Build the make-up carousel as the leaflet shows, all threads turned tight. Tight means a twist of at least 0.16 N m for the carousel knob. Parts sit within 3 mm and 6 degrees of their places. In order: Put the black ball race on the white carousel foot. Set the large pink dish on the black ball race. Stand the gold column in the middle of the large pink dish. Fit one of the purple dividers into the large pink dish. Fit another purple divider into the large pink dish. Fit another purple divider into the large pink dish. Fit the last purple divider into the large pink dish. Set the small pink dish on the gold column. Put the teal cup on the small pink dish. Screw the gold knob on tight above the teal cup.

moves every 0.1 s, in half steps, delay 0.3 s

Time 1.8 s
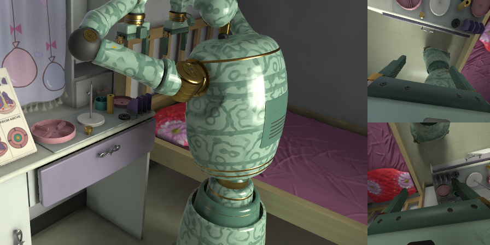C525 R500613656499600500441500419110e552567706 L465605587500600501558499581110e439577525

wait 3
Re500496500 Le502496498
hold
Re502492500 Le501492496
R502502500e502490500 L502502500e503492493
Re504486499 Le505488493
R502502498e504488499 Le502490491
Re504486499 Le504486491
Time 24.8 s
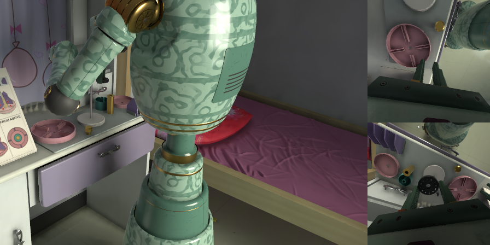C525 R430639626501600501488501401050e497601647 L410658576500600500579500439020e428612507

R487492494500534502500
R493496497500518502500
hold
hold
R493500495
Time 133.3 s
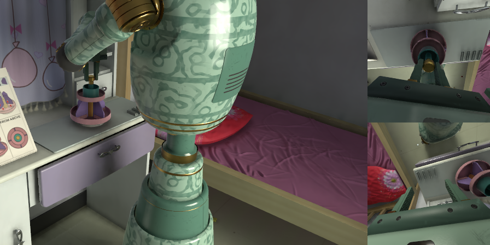C525 R470635650501600501439501421080e534577683 L423641621500600499591500542028e423595550

L500502500500610500500
L500502500500608500500e504504499
L500502500502608502500
L500504500502608502500
L500504500502608500500
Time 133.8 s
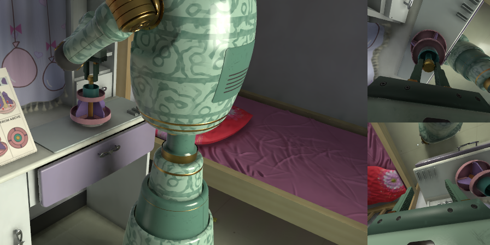C525 R470636650501600501439501421080e534577683 L423641621500600499583499445028e422595550

L500504500502608500500
L500504500502608500500
L500504500502610500500
L500504500502610500500
L500504500502608500500
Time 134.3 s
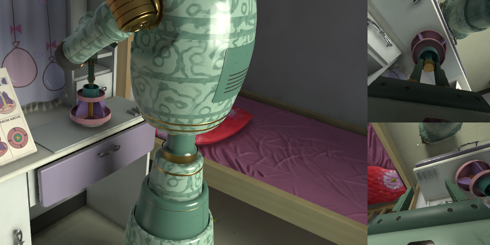C525 R470635650501600501439501421080e534577683 L423641621500600499499499400028e422594550

L500504500502608500500e506506497
L500506500502608500500
L500506500502596500500
L500506500502576498500
L500506500502562498500
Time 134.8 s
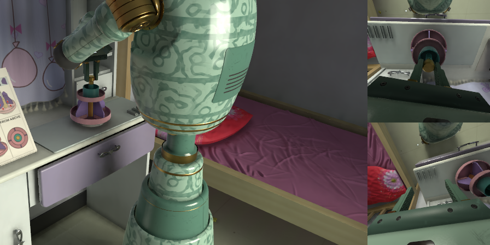C525 R470635650501600501439501421080e534577683 L423641621500600499414499449028e422594550

L500506500502552500500
L500506500502546500500
L500508500500544500500
L500506498500534500500
L500506498
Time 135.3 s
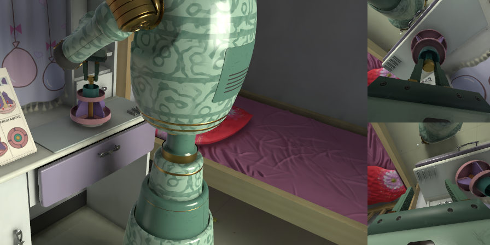C525 R470636650501600501439501421080e534577683 L423641621500600500400500508029e421594549

hold
hold
L500506498498502500513
hold
hold
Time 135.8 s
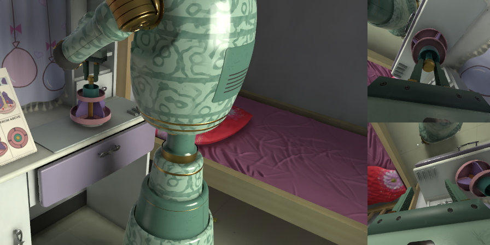C525 R470635650501600501439501421080e534577683 L423641621500600500403500526028e421594549

hold
hold
hold
hold
L500480500
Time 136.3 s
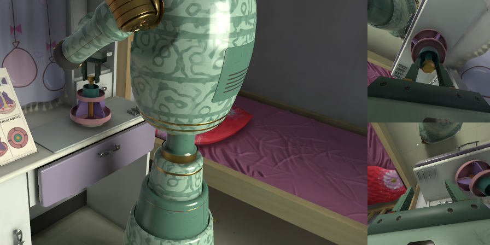C525 R470635650501600501439501421080e534577683 L423642621500600499404500527041e421594549

L503458495
L510444474
L517446448
L525464424
L528484416e468504435
L524494431
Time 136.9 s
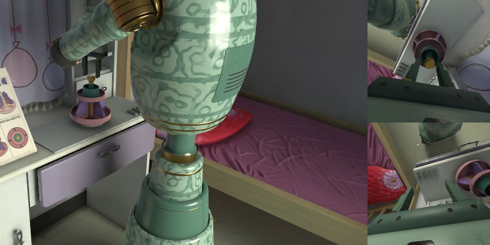C525 R470636650501600501439501421080e534577683 L424633617500600500404500527041e416590545

L518498452
L510500474
hold
hold
hold
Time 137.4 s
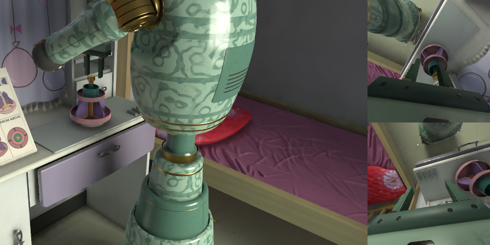C525 R470635650501600501439501421080e534577683 L430629601499600500404500527041e410591533

hold
hold
hold
hold
hold
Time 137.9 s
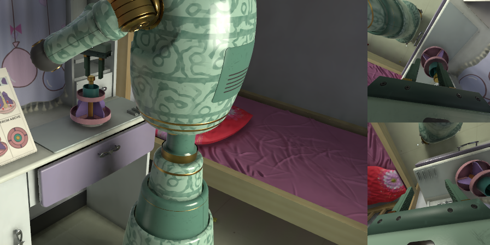C525 R470636650501600501439501421080e534577683 L430629600500600499404500527041e410591533

hold
hold
hold
hold
hold
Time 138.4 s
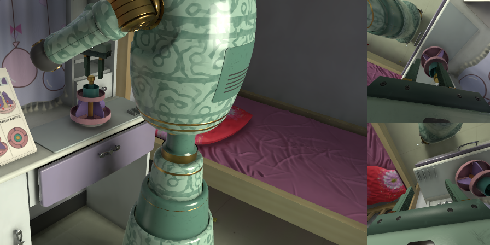C525 R470636650501600501439501421080e534577683 L430629600500600499404500527041e410591533

done
